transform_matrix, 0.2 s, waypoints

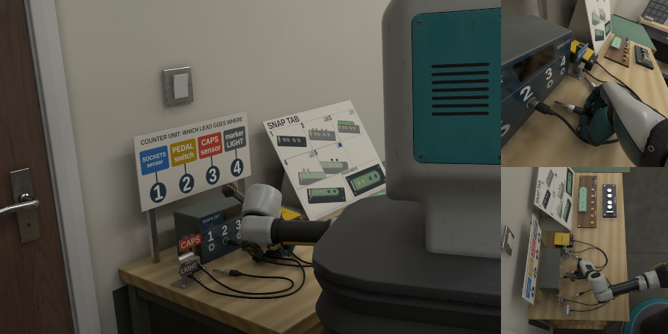R 455 -471 -4, 36 -10 -93, -27 -96 0, 5, tips 17 33 106, 18 61 108, 6 44 75, -10 40 66, -21 39 59. Base. Camera -61 731 540, 39 -89 -24, -92 -39 -7
matrix: 0.893 -0.268 0.361 0.455 -0.248 -0.964 -0.102 -0.471 0.375 0.001 -0.927 -0.004; gripper: 0.005; thumb: 0.017 0.033 0.106; index: 0.018 0.061 0.108; middle: 0.006 0.044 0.075; ring: -0.010 0.040 0.066; little: -0.021 0.039 0.059
base: 0.000 0.000 0.000

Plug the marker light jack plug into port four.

matrix: 0.894 -0.269 0.358 0.454 -0.249 -0.963 -0.103 -0.472 0.373 0.002 -0.928 -0.007; gripper: 0.000; thumb: 0.017 0.037 0.107; index: 0.018 0.057 0.108
base: 0.000 0.001 0.000
